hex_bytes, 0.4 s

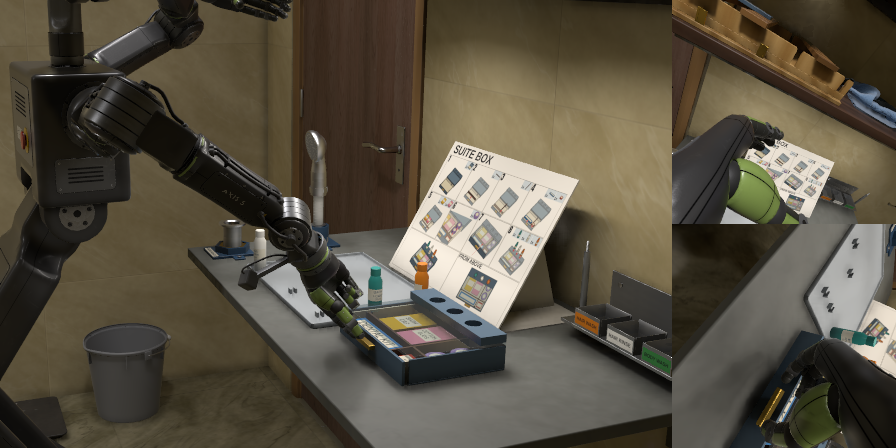R 38 552 1428, 65 73 -22, -11 37 92, 30, tips 16 16 125, 15 78 125, 7 44 74, -10 40 66, -21 39 59. L -138 49 1838, 65 39 -65, -71 2 -70, 96, tips 15 12 123, 21 -106 124, 4 -106 125, -13 -107 122, -28 -104 102. Camera 598, 0 25 97, 100 -2 0

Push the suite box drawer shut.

7A9815837800800800AF2800800800800800800800800800800800800800800800800800800800800800000800800800800800800800800800800800800800800800
